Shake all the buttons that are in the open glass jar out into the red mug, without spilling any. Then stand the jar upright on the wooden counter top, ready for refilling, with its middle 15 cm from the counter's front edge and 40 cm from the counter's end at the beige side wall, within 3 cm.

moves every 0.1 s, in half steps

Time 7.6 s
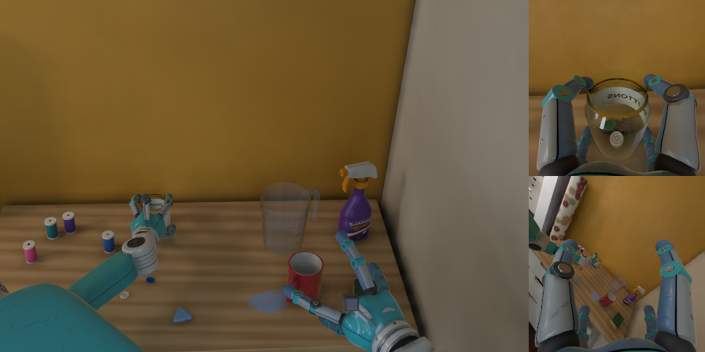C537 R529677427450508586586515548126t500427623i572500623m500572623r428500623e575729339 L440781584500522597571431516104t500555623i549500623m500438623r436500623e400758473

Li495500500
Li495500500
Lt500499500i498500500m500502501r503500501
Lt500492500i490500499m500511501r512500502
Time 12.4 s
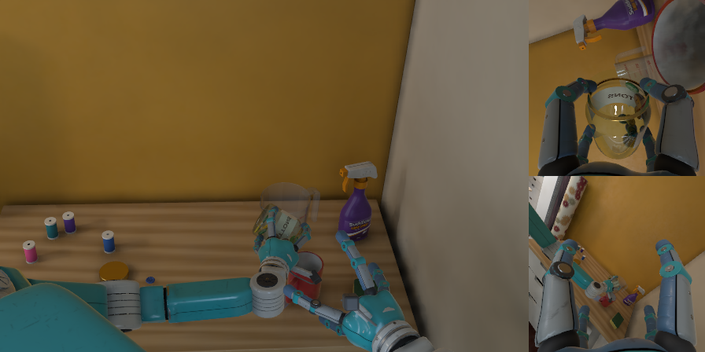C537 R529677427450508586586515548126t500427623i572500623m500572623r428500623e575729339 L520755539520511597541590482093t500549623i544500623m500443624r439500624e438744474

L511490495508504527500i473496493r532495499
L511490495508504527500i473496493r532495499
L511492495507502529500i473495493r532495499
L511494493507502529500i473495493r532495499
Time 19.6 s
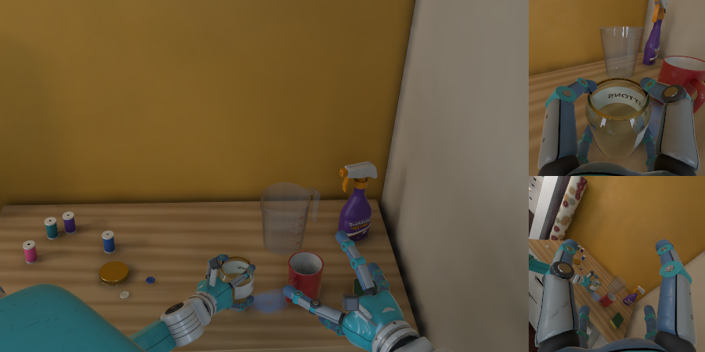C537 R529677427450508586586515548126t500427623i572500623m500572623r428500623e575729339 L492779529546523586570431481093t500550624i544500623m500443624r438500623e408771442

Lt500501500i501500500m500499500r499500500
Lt500503500i502500500m500498500r498500500
Lt500504500i503500500m500497500r497500500
Lt500507500i506500500m500495500r495500500
L500498498t500517500i526500499m500487500r491500500
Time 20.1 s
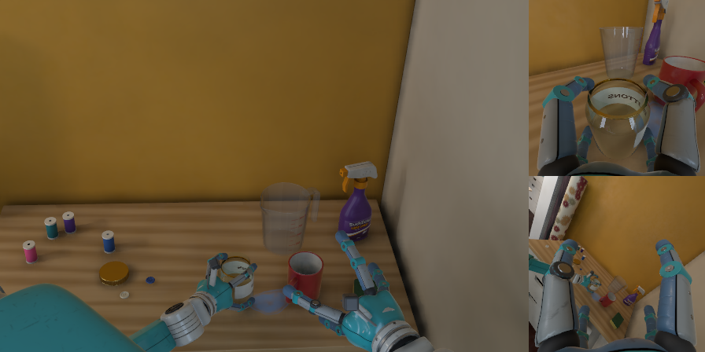C537 R529677427450508586586515548126t500427623i572500623m500572623r428500623e575729339 L492779529546523586570431481106t500556624i550500623m500437624r433500623e408771442

Lt500518500i528500499r493500500
Li520500499m500493499
Lt500506499i506500499
hold
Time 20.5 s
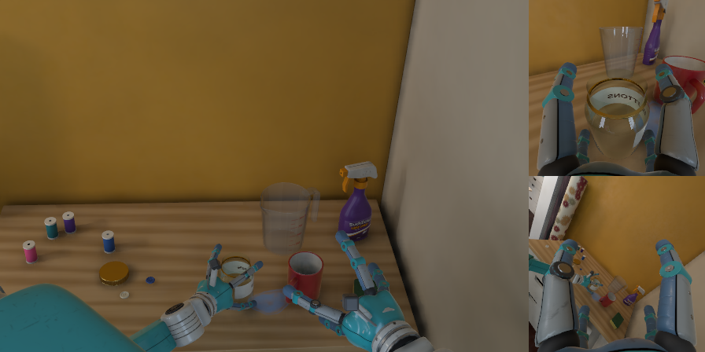C537 R529677427450508586586515548126t500427623i572500623m500572623r428500623e575729339 L492779529546523586570431481126t500572623i573500623m500428624r427500623e409771442

hold
L496494496
L491486485
L486476475
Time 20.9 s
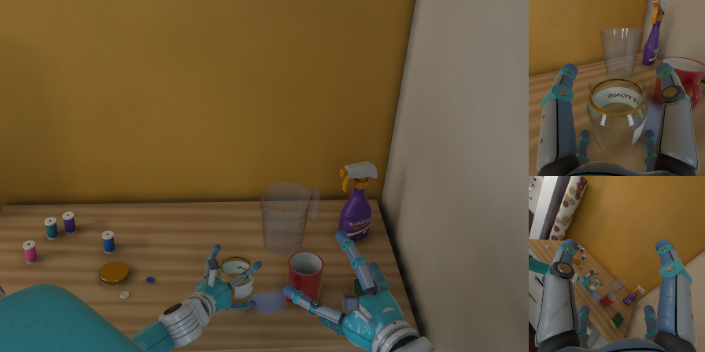C537 R529677427450508586586515548126t500427623i572500623m500572623r428500623e575729339 L491778527546523586570431481126t500573623i573500623m500427623r427500623e408771441

L481466464
L478454456
L475438449
L473424447
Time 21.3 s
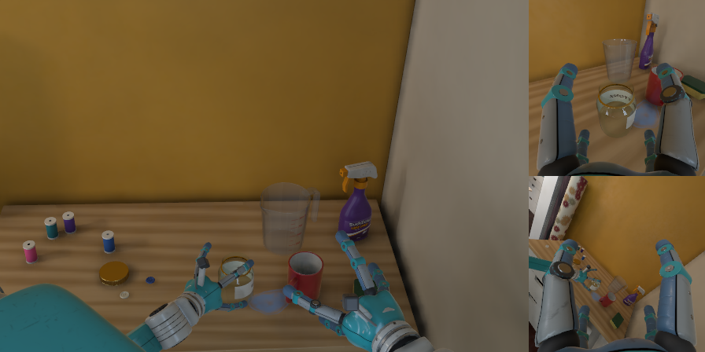C537 R529677427450508586586515548126t500427623i572500623m500572623r428500623e575729339 L487768519546523586570431481126t500573623i573500623m500427623r427500623e402773436

L474416451
L480414460
L485422470
L490438479
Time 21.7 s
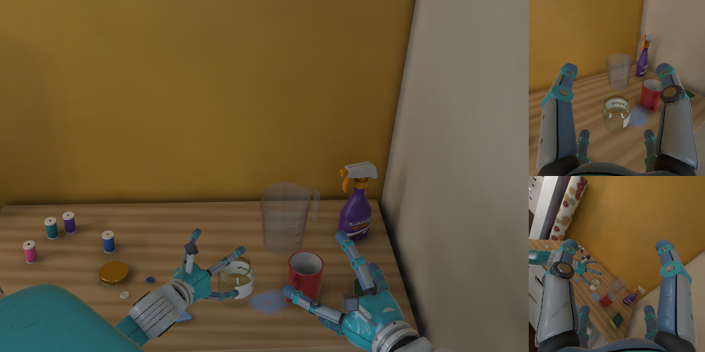C537 R529677427450508586586515548126t500427623i572500623m500572623r428500623e575729339 L482749510546523586570431481126t500573623i573500623m500427623r427500623e401773435

L495466489
L498488496
hold
hold
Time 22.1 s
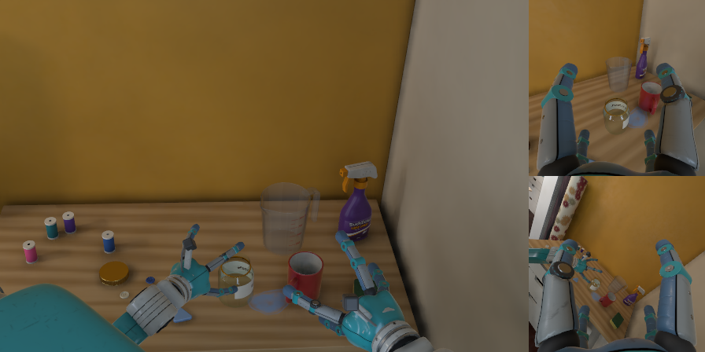C537 R529677427450508586586515548126t500427623i572500623m500572623r428500623e575729339 L481747509546523586570431481126t500573623i573500623m500427623r427500623e402773436

hold
hold
hold
L500500500
hold
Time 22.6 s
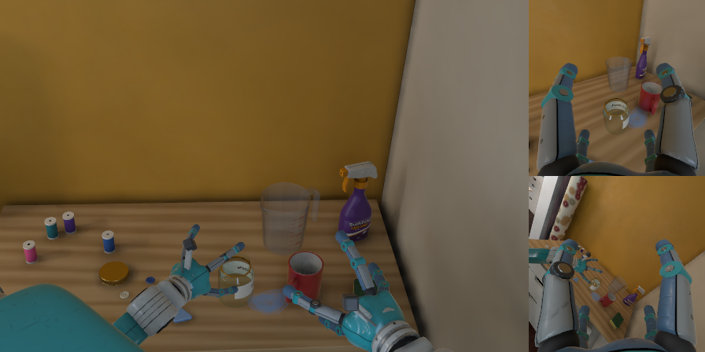C537 R529677427450508586586515548126t500427623i572500623m500572623r428500623e575729339 L481747509545523586570431481126t500573623i573500623m500427623r427500623e402773436

L498498500
hold
hold
hold
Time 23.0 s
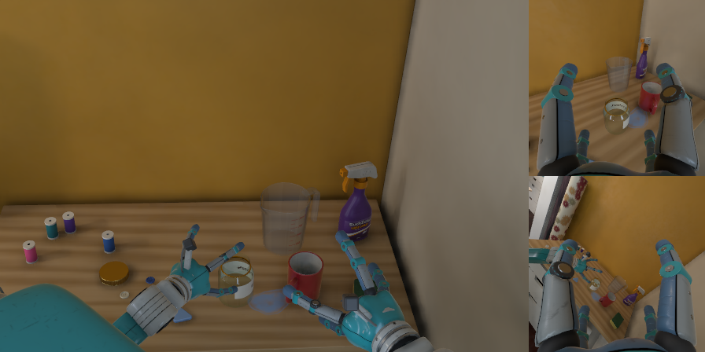C537 R529677427450508586586515548126t500427623i572500623m500572623r428500623e575729339 L481747509545523586570431481126t500573623i573500623m500427623r427500623e402773436

hold
hold
hold
